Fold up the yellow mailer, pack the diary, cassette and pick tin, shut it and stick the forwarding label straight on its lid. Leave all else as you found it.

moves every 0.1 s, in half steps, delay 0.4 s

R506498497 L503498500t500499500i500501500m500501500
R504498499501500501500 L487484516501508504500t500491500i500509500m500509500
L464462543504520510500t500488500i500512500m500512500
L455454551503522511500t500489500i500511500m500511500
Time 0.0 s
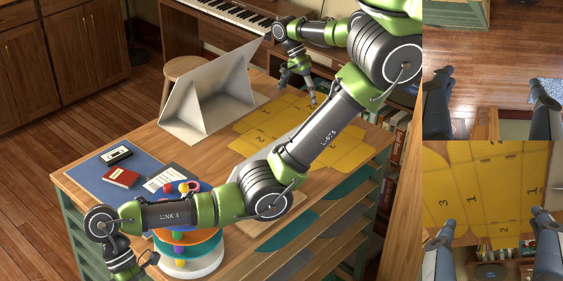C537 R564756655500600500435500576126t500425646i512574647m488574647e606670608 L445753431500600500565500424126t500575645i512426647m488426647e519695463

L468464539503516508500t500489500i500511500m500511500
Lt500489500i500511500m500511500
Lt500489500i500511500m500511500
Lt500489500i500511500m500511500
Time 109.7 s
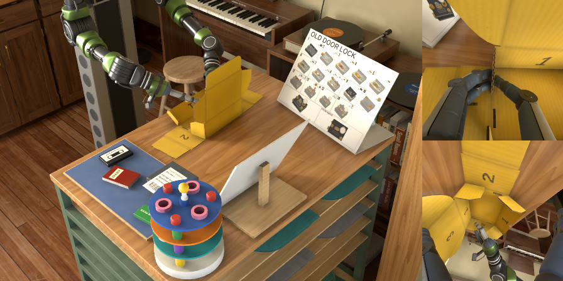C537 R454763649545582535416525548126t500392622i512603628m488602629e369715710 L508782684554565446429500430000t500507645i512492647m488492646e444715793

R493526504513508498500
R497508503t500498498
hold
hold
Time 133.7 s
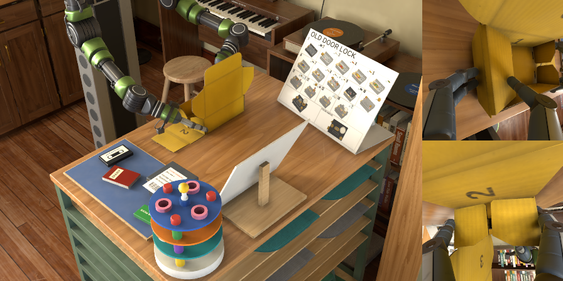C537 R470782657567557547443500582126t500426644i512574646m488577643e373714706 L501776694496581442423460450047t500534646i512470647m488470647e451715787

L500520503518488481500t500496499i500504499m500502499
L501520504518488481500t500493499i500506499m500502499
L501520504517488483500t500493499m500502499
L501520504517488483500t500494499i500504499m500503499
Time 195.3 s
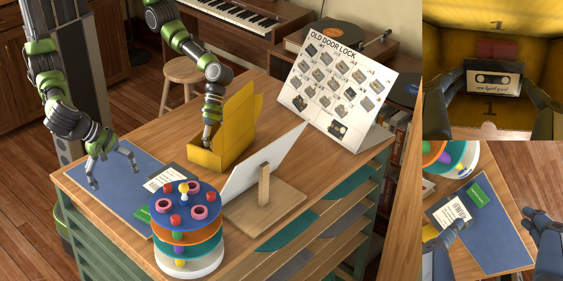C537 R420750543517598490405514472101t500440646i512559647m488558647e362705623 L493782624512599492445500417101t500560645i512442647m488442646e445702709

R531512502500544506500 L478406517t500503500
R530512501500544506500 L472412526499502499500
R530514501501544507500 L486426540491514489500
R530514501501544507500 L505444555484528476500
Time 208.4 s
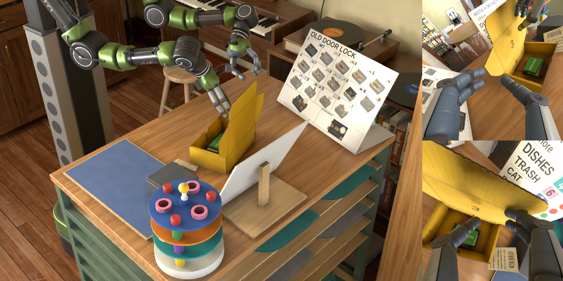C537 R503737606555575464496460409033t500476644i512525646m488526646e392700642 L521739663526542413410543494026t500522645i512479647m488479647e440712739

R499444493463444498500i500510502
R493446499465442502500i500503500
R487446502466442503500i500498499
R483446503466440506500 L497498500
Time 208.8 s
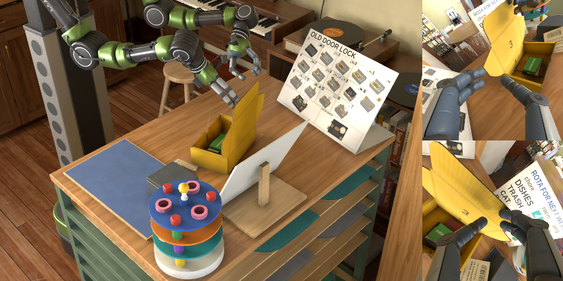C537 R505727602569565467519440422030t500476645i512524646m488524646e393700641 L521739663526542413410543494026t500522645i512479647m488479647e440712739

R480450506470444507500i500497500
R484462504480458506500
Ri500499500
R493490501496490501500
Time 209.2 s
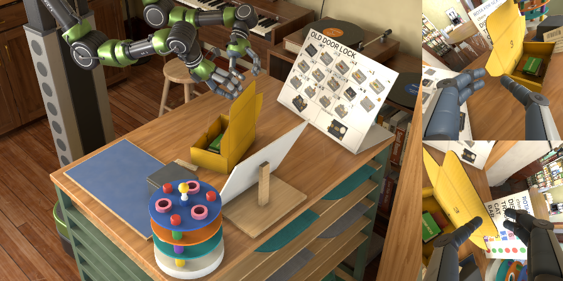C537 R505719602577560478541427445036t500473646i512528647m488526647e394698639 L521739663526542413410543494026t500522645i512479647m488479647e440712739

hold
hold
hold
hold
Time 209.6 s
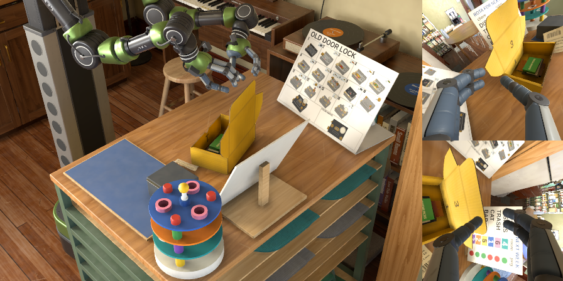C537 R503713603579560489554424464035t500473646i512526647m488526647e395697638 L521739663526542413410543494026t500522645i512479647m488479647e440712739

hold
hold
L496498501
hold
hold
L497498500500498500500
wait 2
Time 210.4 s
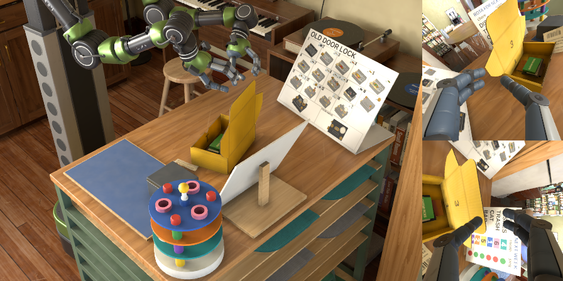C537 R503713603579560490554423465035t500473646i512526647m488526647e395697638 L521739663526542413410543494026t500522645i512479647m488479647e440712739

R503518497500498500500
R511538494501494501500
R515556493500490503500
R517562491501490504500
R517564491501490504500
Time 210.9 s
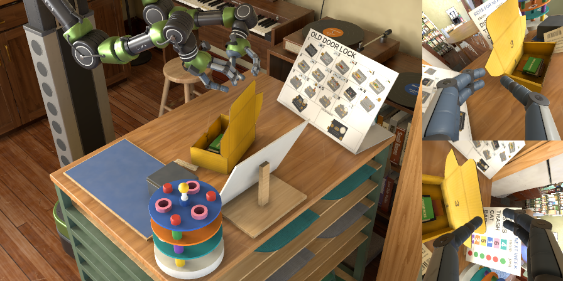C537 R503713603579560490554423465035t500473646i512526647m488526647e395697638 L521739663527542413410543493026t500522645i512479647m488479647e439712739

R514560491503490503500
R510542493
R504522496
hold
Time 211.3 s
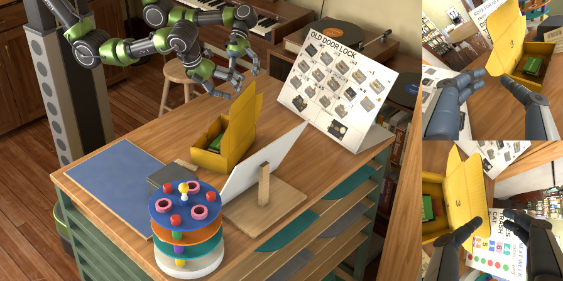C537 R506722602578562494557425467035t500473646i512526647m488526647e397696636 L521739663527542413410543493026t500522645i512479647m488479647e439712739

hold
hold
Rt500505500i500496500m500495500
Ri500495500
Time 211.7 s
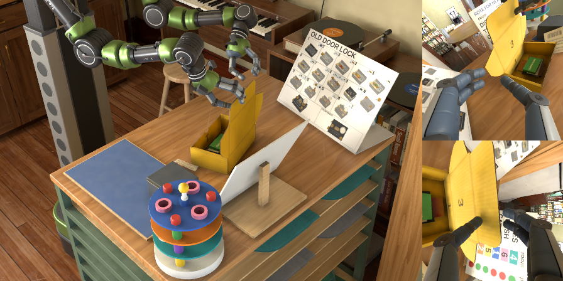C537 R508728601578563497559426468035t500473646i512526647m488526647e398695635 L521739663527542413410543493026t500522645i512479647m488479647e439712739

Rt500506500i500495500m500495500
Rt500506500i500495500m500495500
Rt500506500i500495500m500495500
Rt500506500i500495500m500494500
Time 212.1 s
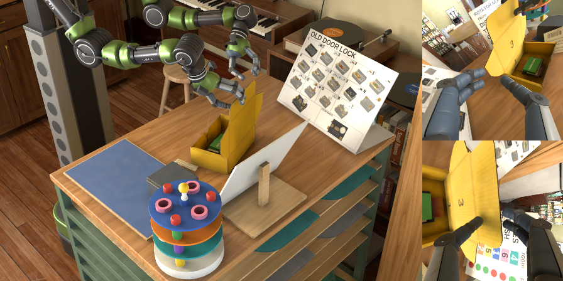C537 R508729601578563497559425468029t500477646i512523647m488523647e398695635 L521739663527542413410543493026t500522645i512479647m488479647e439712739

Rt500506500i500495500m500494500
Rt500501500i500495500m500494500
Ri500499500m500494500
Ri500500499m500494500
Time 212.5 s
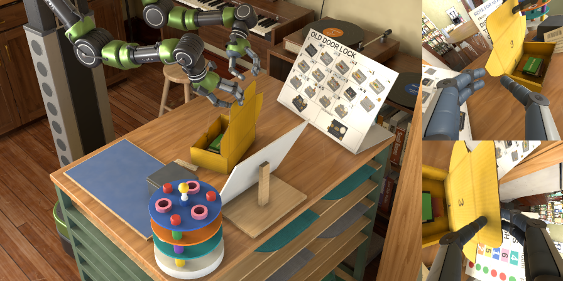C537 R508729601578563497559426468017t500483646i512517647m488517647e398695635 L521739663527542413410543493026t500522645i512479647m488479647e439712739

Rm500494499
Rm500494499
Rt500510496i500492497m500495497
Rt500518492i500485495m500489495
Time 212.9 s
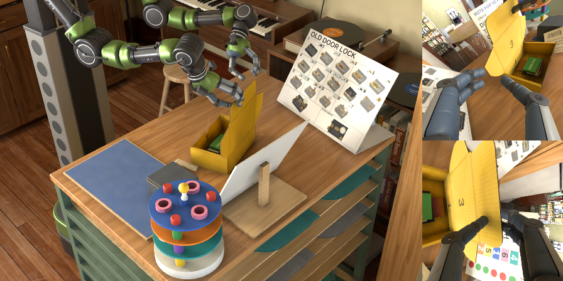C537 R508729601578563497559426468012t500484646i512516647m488510647e398695635 L521739663527542413410543493026t500522645i512479647m488479647e439712739

Rt500524488i500481493m500485492
Rt500520490m500484492
Rt500517492m500483491
Rm500482490
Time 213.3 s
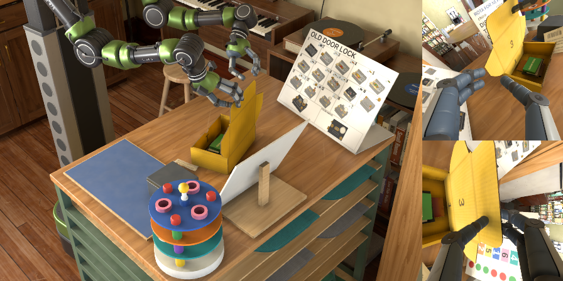C537 R508729601578563497559426468005t500488644i512514646m488506646e398695635 L521739663527542413410543493026t500522645i512479647m488479647e439712739

hold
hold
hold
hold
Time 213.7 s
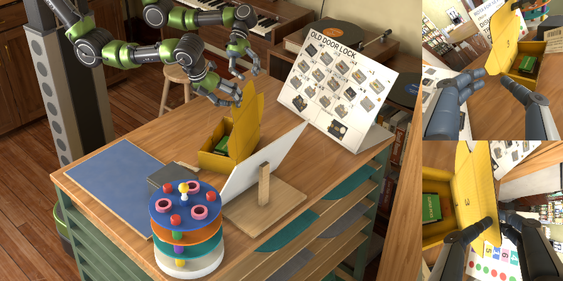C537 R508729601578563497559426468000t500492643i512510645m488506646e398695635 L521739663527542413410543493026t500522645i512479647m488479647e439712739

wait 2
R497500500497500497500
R496508501493500487500
R494516503487500476500
R492520503481500465500t500515493m500481489
R490522504478500459500
R490524504477500458500
R490528504477500458500t500513494i500485493m500479488
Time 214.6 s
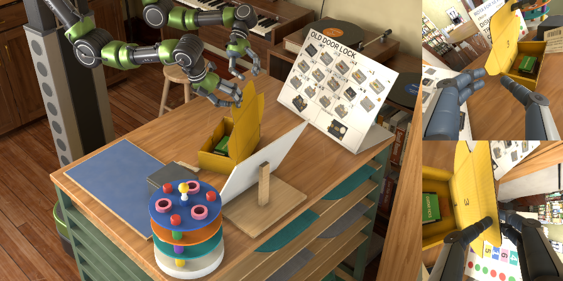C537 R508729601582557495553421471000t500492642i512511645m488506646e396697636 L521739663527542413410543493026t500522645i512479647m488479647e439712739

R489530506475500456500
R483534509477500458500
R478538512480500461500
R470542516481500465500
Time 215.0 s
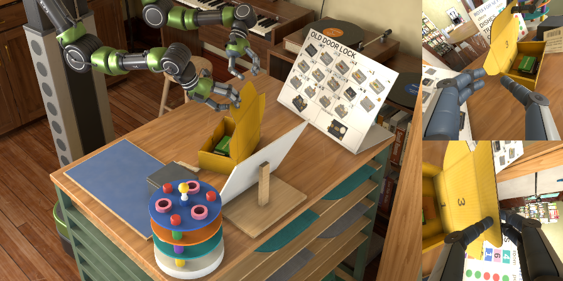C537 R507731602592539490536409480000t500493642i512511646m488507646e386704642 L521739663527542413410543493026t500522645i512479647m488479647e439712739

R468544516484500470500
R468546516487502476500
R470546516490502479500i500489495m500479488
R473548516490500482500
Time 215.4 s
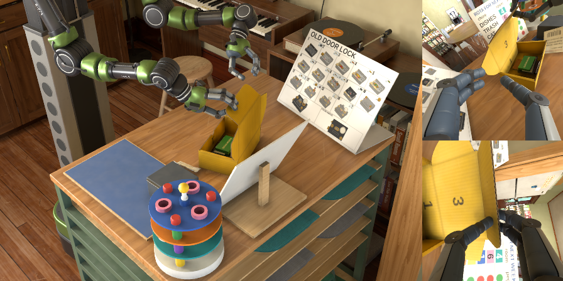C537 R505735603598516487515401492000t500493642i512509645m488506646e375709647 L521739663527542413410543493026t500522645i512479647m488479647e440712739

R478550514491500483500i500491497
R480550512491500486500
R486540509496500490500
R490526507i500494498m500477488 L499498501
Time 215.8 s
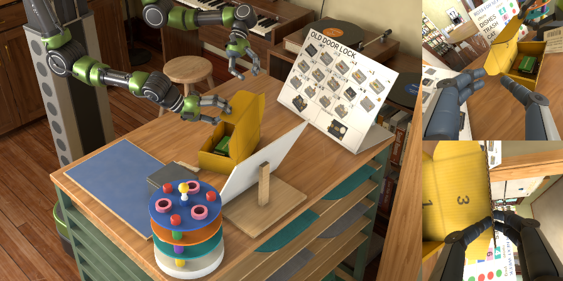C537 R500741605599502486502400499000t500492643i512507644m488506645e368711650 L521739663527542413410543493026t500522645i512479647m488479647e440712739

hold
Rt500515492m500478489
R499512504
hold
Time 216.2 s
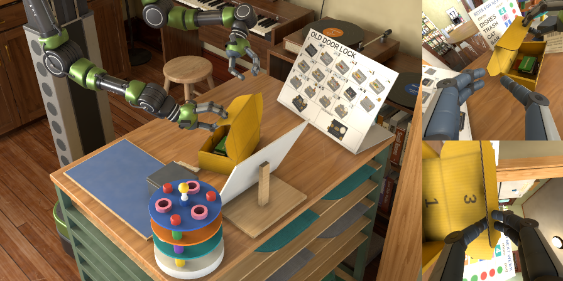C537 R498746606599494486494400503000t500491644i512506644m488508645e366712651 L521739663527542413410543493026t500522645i512479647m488479647e440712739

R499502504506498508500
R497486506509494517500
R496472507513492524500i500495498m500476487
R494464509514492528500
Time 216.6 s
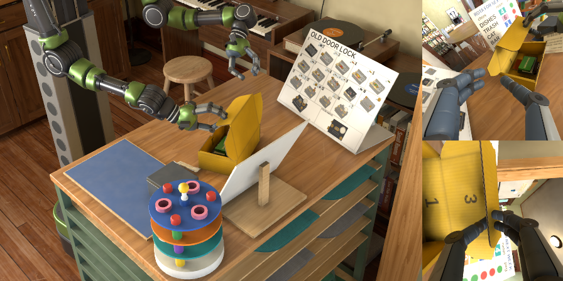C537 R498746606599493485494400504000t500491644i512506644m488508646e366712651 L521739663527542413410543493026t500522645i512479647m488479647e440712739

R494462511516496530500
R496464513517502531500
R493466518517506528500
R490470524514510525500
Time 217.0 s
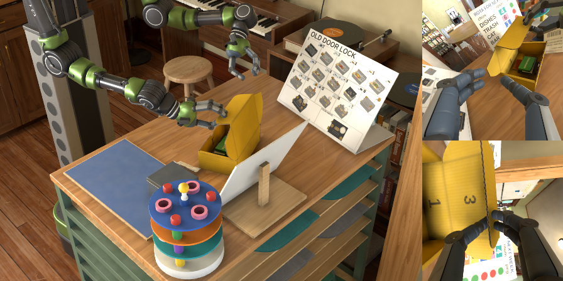C537 R498743606599503488503400499000t500491644i512506644m488506645e366712651 L521739663527542413410543493026t500522645i512479647m488479647e440712739

R483476531512514520500
R476484536507516513500
R471490539504518507500
R468492541501518501500
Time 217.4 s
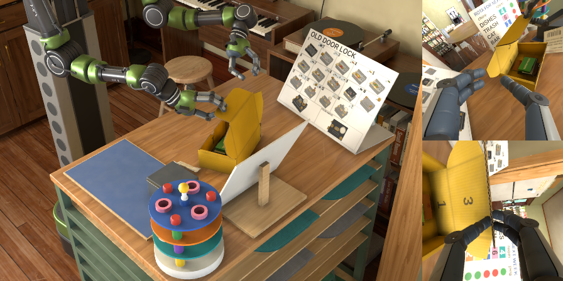C537 R497738609597520487519402490000t500492643i512507644m488506645e368712651 L521739663527542413410543493026t500522645i512479647m488479647e439712739

R471494536501514499500 L497498500
hold
hold
hold
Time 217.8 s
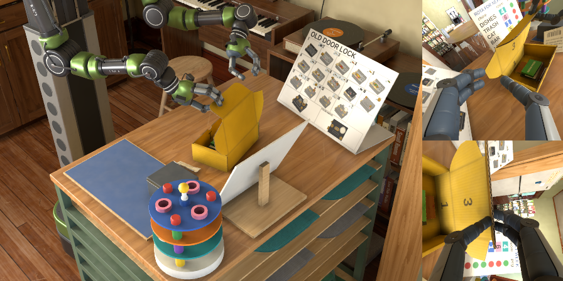C537 R493736614594526479523404485000t500492643i512507645m488505645e364713654 L521739663527542413410543493026t500522645i512479647m488479647e439712739

Ri500492496
hold
hold
hold
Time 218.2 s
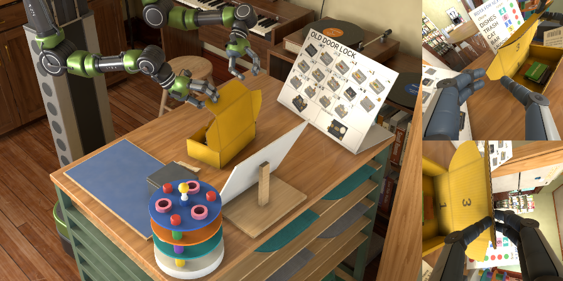C537 R491735617594526476522404484000t500492643i512508645m488505645e361713656 L521739663527542413410543493026t500522645i512479647m488479647e439712739

R496500501
R497500503
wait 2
Rt500507497i500496499m500489495
Rt500500501i500499500m500499500
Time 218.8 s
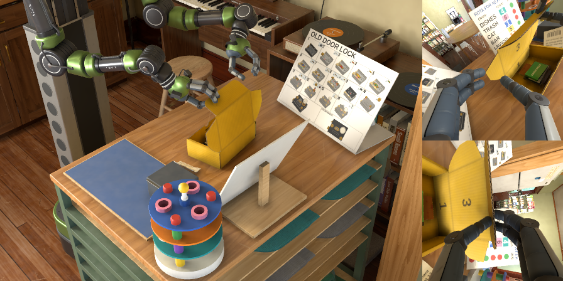C537 R491735617594526476522404484000t500492643i512508645m488505645e361713656 L521739663527542413410543493026t500522645i512479647m488479647e439712739

Rt500499500i500501500m500501500
Rt500498500i500503500m500502500
Rt500497499i500504499m500503499
Rt500491500i500509500m500510500
Rt500490501i500509501m500514500
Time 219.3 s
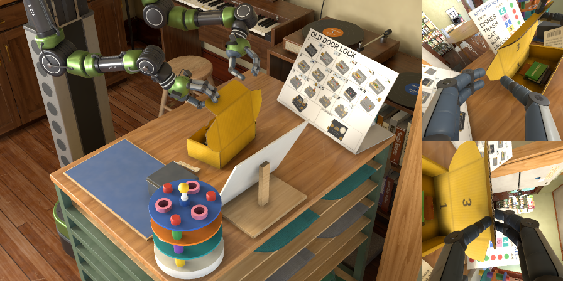C537 R491736617594525476522404484000t500490644i512509646m488507646e361713656 L521739663527542413410543493026t500522645i512479647m488479647e439712739

Ri500507501m500511501
Rt500495501i500504501m500506501
Rm500501501
hold
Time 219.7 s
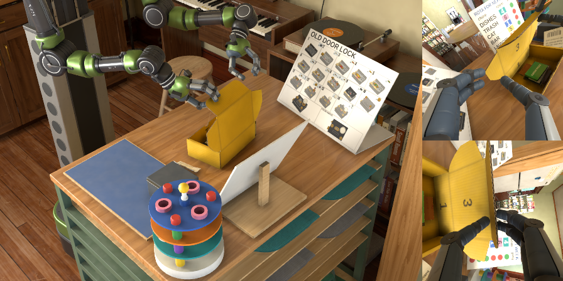C537 R491736617594525476522404484016t500483644i512517645m488516645e361713656 L521739663527542413410543493026t500522645i512479647m488479647e439712739

Ri500501500
R489496503
R473490507
R459484510
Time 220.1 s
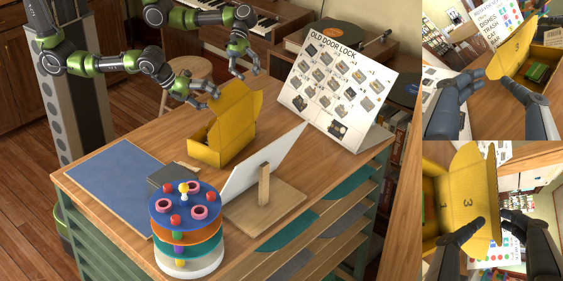C537 R491736617594525476522404484025t500478645i512520646m488521646e361713656 L521739663527542413410543493026t500522645i512479647m488479647e439712739

R449480512
R443480503509502503500
R436486488526506505500
R432492472540508508500
